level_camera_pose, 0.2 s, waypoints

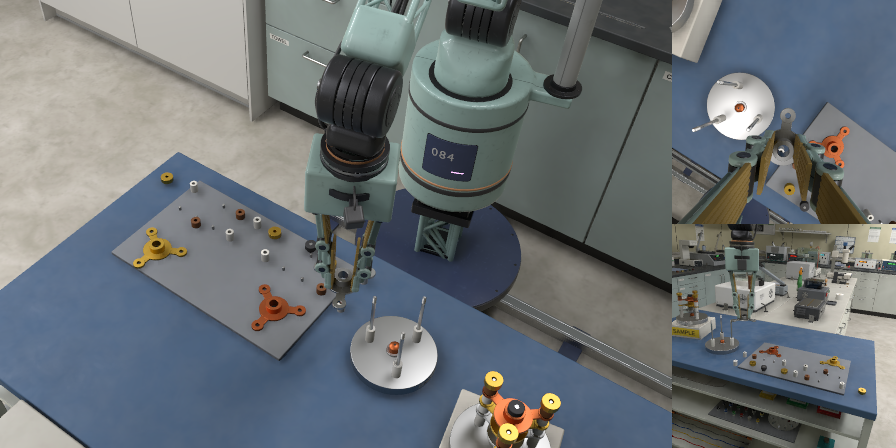R 46 905 753, -1 100 1, -99 -1 12, 27. Base. Camera 1939, 3 73 69, 100 -4 0
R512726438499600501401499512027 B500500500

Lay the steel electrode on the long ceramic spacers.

R524725431499600500400499503000
